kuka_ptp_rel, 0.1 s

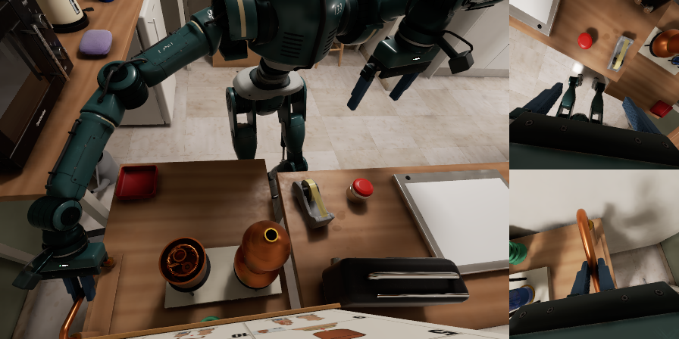R joints 60 69 -72 40 103 -43 -22, 518 -709 114, 54 -15 -83, -26 -96 1, 15. L joints 122 11 -94 82 -59 96 -107, 416 -11 420, 0 0 -100, 0 -100 0, 110. Torso joints 404. Base. Camera 688 -442 732, -48 29 -83, 37 92 10

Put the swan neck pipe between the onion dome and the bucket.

R: GRIP(7.9)
